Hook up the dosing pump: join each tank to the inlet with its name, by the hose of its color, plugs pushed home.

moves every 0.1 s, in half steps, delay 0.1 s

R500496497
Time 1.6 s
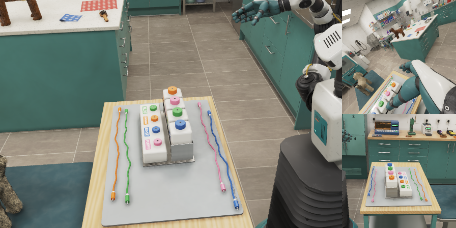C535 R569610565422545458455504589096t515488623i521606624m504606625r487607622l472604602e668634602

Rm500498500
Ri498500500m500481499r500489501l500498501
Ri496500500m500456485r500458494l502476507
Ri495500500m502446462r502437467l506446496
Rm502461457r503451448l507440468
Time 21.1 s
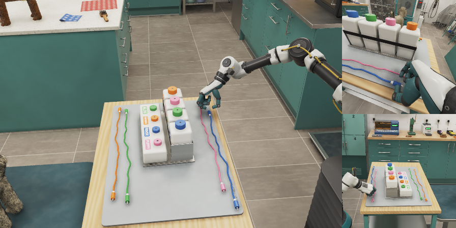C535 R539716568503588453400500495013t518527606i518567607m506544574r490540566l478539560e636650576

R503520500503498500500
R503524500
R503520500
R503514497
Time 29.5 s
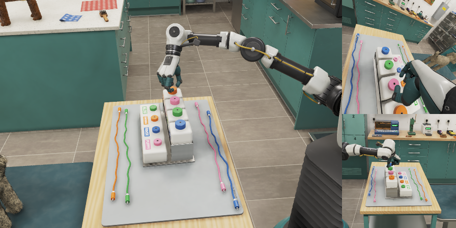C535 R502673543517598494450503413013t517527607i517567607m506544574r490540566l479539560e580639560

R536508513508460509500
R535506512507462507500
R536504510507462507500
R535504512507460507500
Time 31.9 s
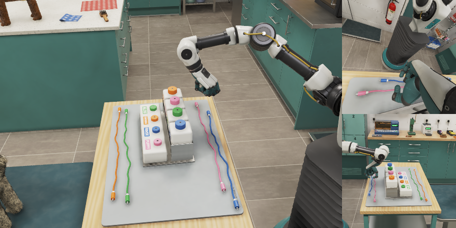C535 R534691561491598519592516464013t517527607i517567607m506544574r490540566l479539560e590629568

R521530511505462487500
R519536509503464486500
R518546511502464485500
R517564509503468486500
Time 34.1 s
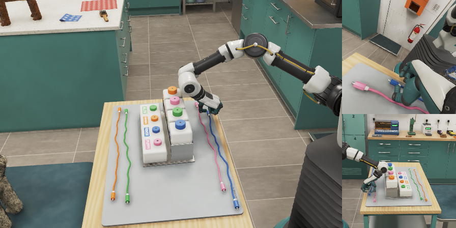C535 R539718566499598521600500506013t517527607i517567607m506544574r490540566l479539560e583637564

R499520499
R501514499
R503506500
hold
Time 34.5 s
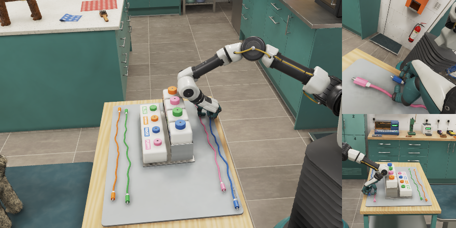C535 R538722566498598521600500506013t517527607i517567607m506544574r490540566l479539560e581640562

R503500500
Rt500505499i500495500
hold
Ri500495500
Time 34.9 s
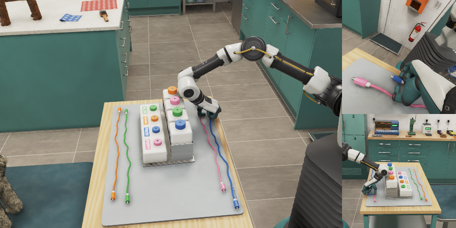C535 R538723566498598521600501506011t517528607i518565608m506544574r490540566l479539560e581640563

Rt500504500i500495500
Rt500499500i501495500
Ri501495500
Ri501495500
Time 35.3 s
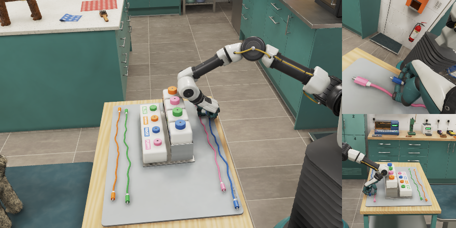C535 R538723566498598521600501506008t517528607i518559608m506544574r490540566l479539560e581640563

Ri500495500
Ri500495500
Rt501505498i501496497
Rt502517493i503487491m500500497r500500498l500500498
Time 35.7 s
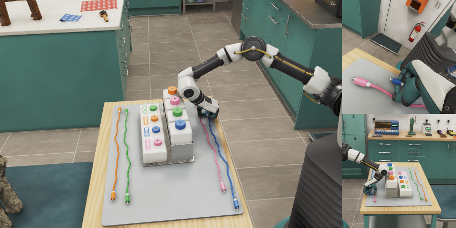C535 R538723566498598521600501506007t517527607i519554608m506544574r490540566l479539560e581640563

Rt503526486i505480483r500500497
Rt503527484i506477481m500500497r500500497l501500497
Rt503526483i506476481m500500497r500500497
Ri506475481m500500497r500500497l501501497
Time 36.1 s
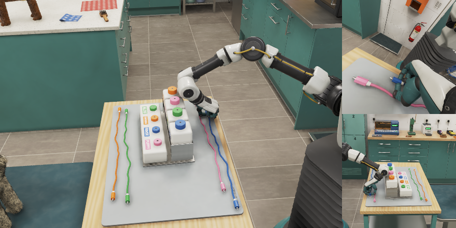C535 R538723566498598521600501506002t518532606i519555608m506544571r490540563l479539557e581640563

Rt503526483m500500497r500500497
Ri506474479m500500497r500500497l500500498
Rm500500497r500501497l500500498
hold
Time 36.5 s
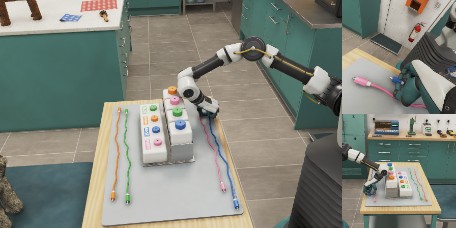C535 R538723566498598521600501506001t518534607i519556609m507544567r490540559l479539554e581640562

Rt503525482m500500497r500501498l500501498
hold
hold
Rm500501499r499501499l500501499
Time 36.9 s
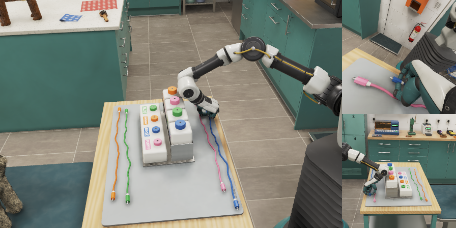C535 R538723566498598521600501506001t518534606i519556609m507544564r490541557l479540552e581640562

hold
hold
hold
hold
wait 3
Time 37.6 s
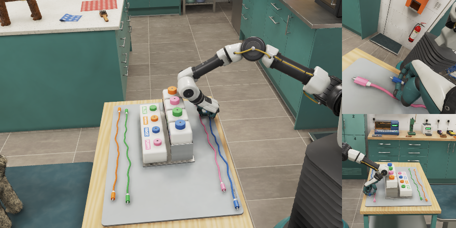C535 R538723566498598521600500506001t518534606i519556609m507545563r490542556l478541551e581640562

hold
hold
hold
hold
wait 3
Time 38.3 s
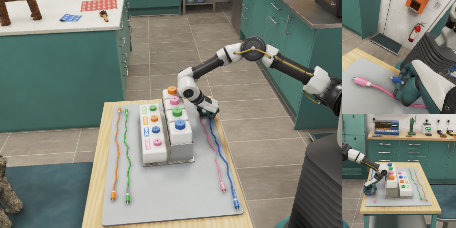C535 R538723566498598521600500506001t518534606i519556609m507545563r490542556l478541551e581640562

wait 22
Rt503524483i506472477r500501499
hold
hold
hold
hold
hold
hold
hold
hold
hold
hold
hold
hold
hold
hold
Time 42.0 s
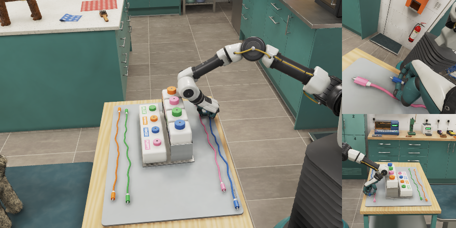C535 R538723566498598521600500506001t518534606i519556609m507545563r490543556l478541551e581640562

hold
hold
hold
hold
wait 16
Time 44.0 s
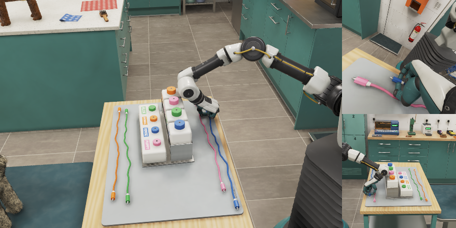C535 R538723566498598521600500506001t518534606i519556609m507545563r490543556l478541551e581640562

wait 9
Rt503524484
hold
hold
R504480499
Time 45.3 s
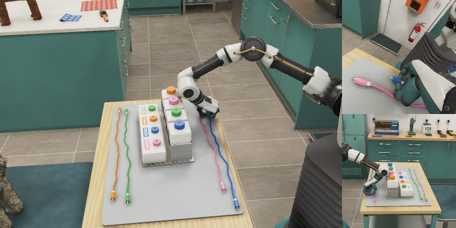C535 R538723566498598521600500506001t518534606i519556609m507545563r490543556l478541551e581640562

R503458497
R500432494
R497418494
R493408490
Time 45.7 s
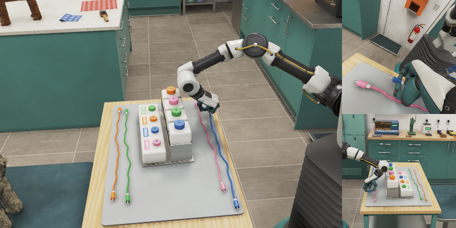C535 R538713565498598521600501506001t518534606i519556609m507545563r490543556l478541551e583637563

R492410488
R492424488
R492444491
R496470493
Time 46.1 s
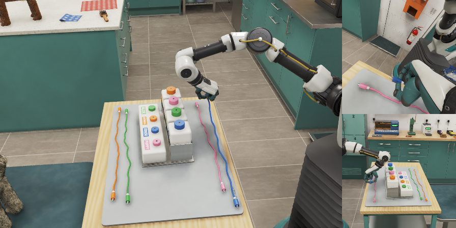C535 R536697563498598521600501506001t518534606i519556609m507545563r490543556l478541551e585631561

R500488497
hold
hold
hold
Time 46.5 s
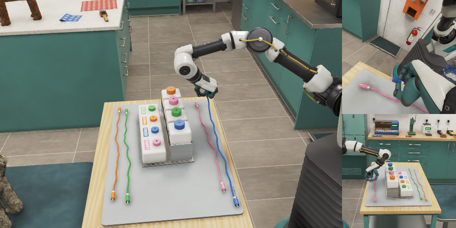C535 R535695563498598521600500506001t518534606i519556609m507545563r490543556l478541551e585630559

hold
R504472496497502503500
R502450493493504507500
R498444489484508515500
R496454484475510520500
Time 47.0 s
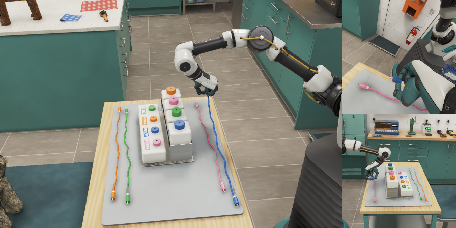C535 R535690562497598519600502505001t518534606i519556609m507545563r490543556l478541551e586628560

R494464481469510523500
R491468481467510520500
R491470481465510518500
R490470480464510517500
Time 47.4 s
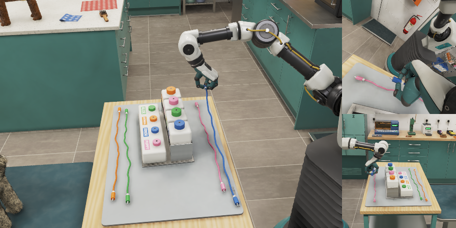C535 R533683558483599500599517496001t518534606i519556609m507545563r490543556l478541551e592625566

R491470478464508514500
R490470480463508512500
R490472480461508511500
R488472478460506509500t504524485i507472476
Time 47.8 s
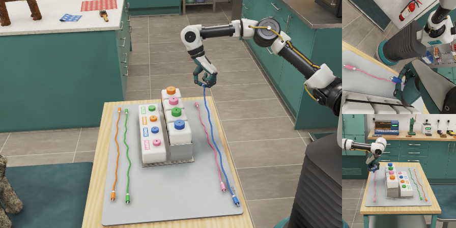C535 R529677553473593476596524484001t518534606i519556609m507545563r490543556l478541551e595627572

R488472478461504508500
R487472480460504507500
R487474480460504507500
R488474481459504505500
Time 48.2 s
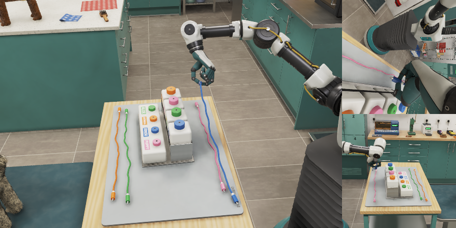C535 R526671548467581452594523474001t518534607i518556609m507545563r490543556l478541551e595630575

R488472481460502504500
R487472480460502504500
R488474478462502502500
R490476480463502501500
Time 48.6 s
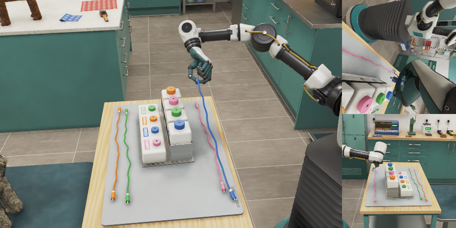C535 R522666543464564432593516466002t518534607i518556609m507545563r490543556l478541551e594634577

R492478485469500501500
R493484490477500502500
R499490493
R503494497496500501500
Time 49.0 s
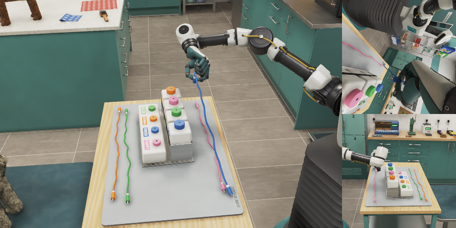C535 R520661540463547420592509463002t518534607i518556609m507545563r490543556l478541551e591637576

R506496497
hold
hold
R504496499
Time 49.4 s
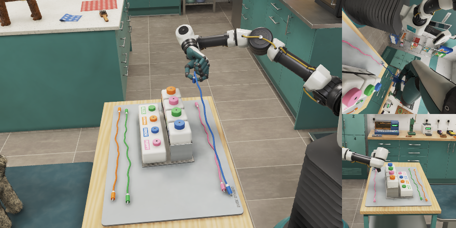C535 R520661539463546419592508463002t518534607i518556609m507545563r490543556l478541551e591637576

hold
hold
R506496497
hold
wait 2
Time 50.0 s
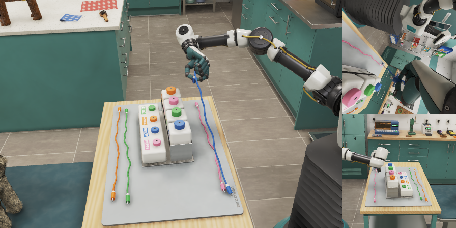C535 R520661539463546419592508463002t518534607i518556609m507545563r490543556l478541551e591637576

hold
B498498502
B496495505
B494492508
B492490510
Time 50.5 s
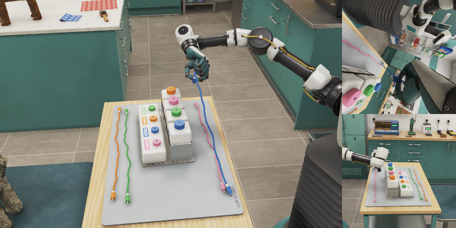C535 R520661539464546419593508464002t518534607i518556609m507545563r490543556l478541551e591637577

B489487512
B487485514
B486483517
B484481519
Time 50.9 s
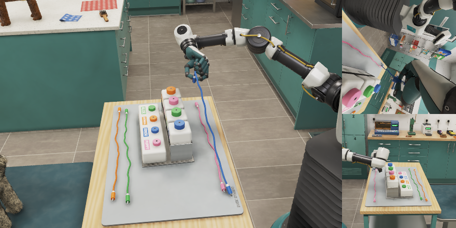C535 R520661541467546417594508467002t518534607i518556609m507545563r490543556l478541551e590637580

B482478521
B480476523
B479474525
B478472527
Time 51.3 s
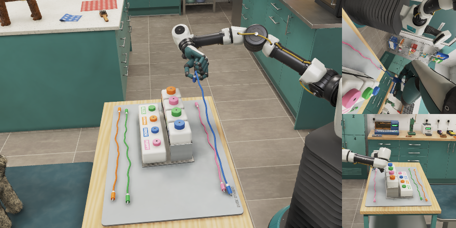C535 R520661542473546415596508473002t518534607i518556609m507545563r490543556l478541551e588637586

B476469529
B475468531
B473466533
B472466533
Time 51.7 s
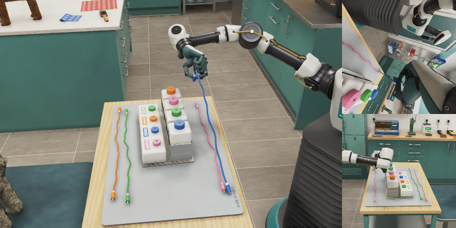C535 R520661543480546413598508482002t518534607i518556609m507545563r490543556l478541551e584638593

B471464534
B471463535
B470462537
B470462537
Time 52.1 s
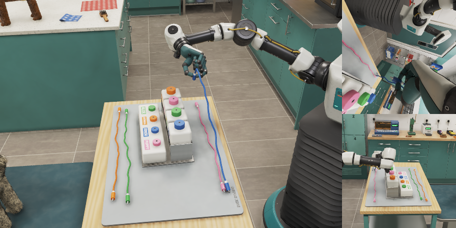C535 R521661546490546412599508493002t518534607i518556609m507545563r490543556l478541551e579637602

B469460538
R506496500 B468459539
B468459539
B468460539
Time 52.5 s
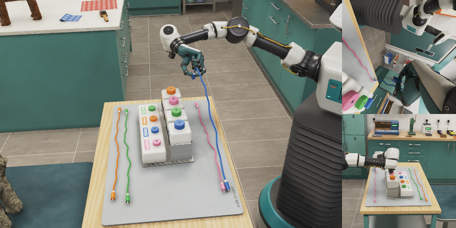C535 R521661548500546411600508504002t518534607i518556609m507545563r490543556l478541551e572637610

B468460539
B468460538
B469460538
B470461538
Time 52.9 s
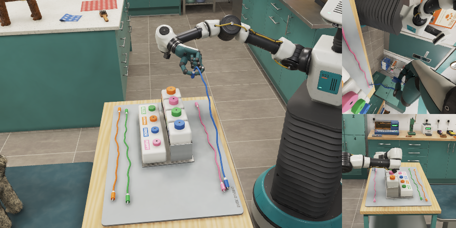C535 R521661550510546412598508516002t518534607i518556609m507545563r490543556l478541551e564637618

B470461537
B470462536
B470463536
B471464535
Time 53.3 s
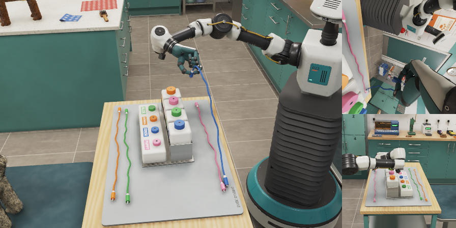C535 R520661552520546413596508527002t518534607i518556609m507545563r490543556l478541551e555637625

B473465533
B474467531
B475469530
B476471529
